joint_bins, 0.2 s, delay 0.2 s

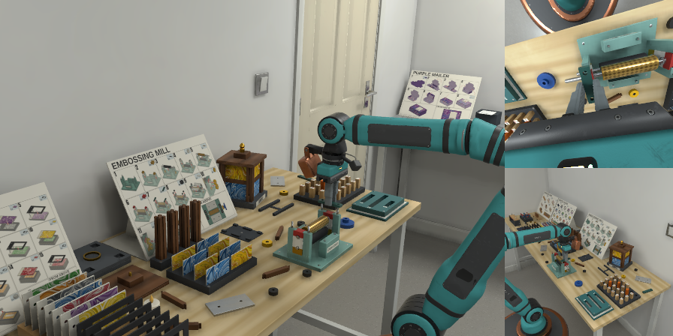R joints 8 -29 123 0 85 5, 364 -41 139, 0 0 -100, 21 98 0, 17. Base. Camera -57 1508 756, 38 -87 -31, -91 -41 2

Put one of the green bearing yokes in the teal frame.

128 128 130 128 127 128 0 128 128 128
